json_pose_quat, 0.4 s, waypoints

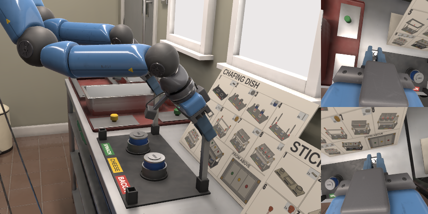R 608 -543 169, 58 0 -82, 0 -100 0, 15. L 612 -163 170, 57 -1 -82, -1 -100 0, 15. Base. Camera 222 -1216 490, 34 88 -32, 94 -34 4
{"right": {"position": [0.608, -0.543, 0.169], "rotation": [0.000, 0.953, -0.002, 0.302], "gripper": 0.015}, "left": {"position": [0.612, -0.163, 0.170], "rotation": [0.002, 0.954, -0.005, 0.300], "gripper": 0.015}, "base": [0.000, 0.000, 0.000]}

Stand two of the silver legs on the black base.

{"right": {"position": [0.608, -0.544, 0.159], "rotation": [0.003, 0.954, -0.001, 0.299], "gripper": 0.034}, "left": {"position": [0.612, -0.163, 0.160], "gripper": 0.034}}
